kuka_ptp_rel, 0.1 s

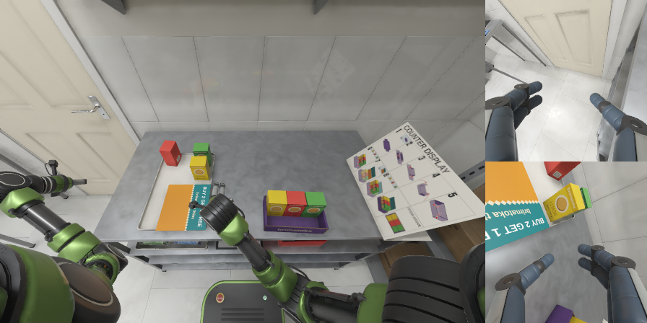R joints -53 5 126 -7 -109 55, 449 101 987, 85 9 -51, 52 -26 82, 36, tips 0 -27 146, 12 26 147, -12 25 147. L joints 57 28 93 38 -104 46, 503 715 981, 52 51 -69, 33 -86 -38, 72, tips 0 45 145, 12 -44 147, -12 -44 147. Torso joints 589. Base. Head 0 50. Camera 110 3 1590, 64 0 -77, 0 -100 0

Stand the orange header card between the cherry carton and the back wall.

R: PTP_REL {A1 -3.03, A2 -1.19, A3 -0.36, A4 -0.61, A5 0.08, A6 -1.77}
L: GRIP(72.5)
